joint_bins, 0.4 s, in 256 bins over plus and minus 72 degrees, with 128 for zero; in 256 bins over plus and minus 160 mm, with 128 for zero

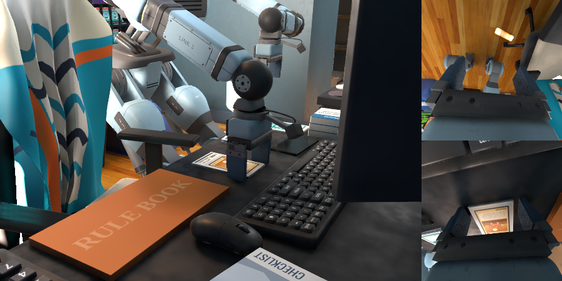R joints 79 46 -112 45 106 -63 -3, 709 -610 13, 0 0 -100, 0 -100 0, 94. L joints 62 6 -80 91 62 -96 80, 505 -78 93, 0 0 -100, 0 -100 0, 94. Torso joints 261. Camera 1059 -1328 341, -50 80 -33, 85 53 1

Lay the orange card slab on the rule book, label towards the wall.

129 128 128 129 128 128 128 188 128 128 128 128 128 128 128 255 128
